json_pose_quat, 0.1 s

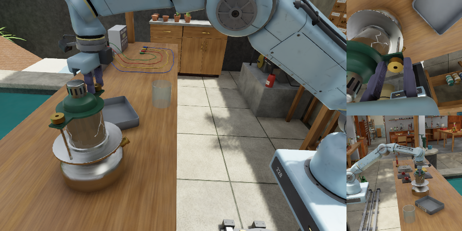R 705 -142 235, 1 -1 -100, -17 -99 1, 33. Base. Camera 504 343 460, -1 -84 -55, -100 -2 5
{"arm": {"position": [0.705, -0.142, 0.235], "rotation": [0.004, 0.996, -0.084, 0.004], "gripper": 0.033}, "base": [0.000, 0.000, 0.000]}

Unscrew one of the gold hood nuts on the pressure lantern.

{"arm": {"position": [0.703, -0.141, 0.234], "rotation": [0.005, 0.988, -0.156, 0.004]}}
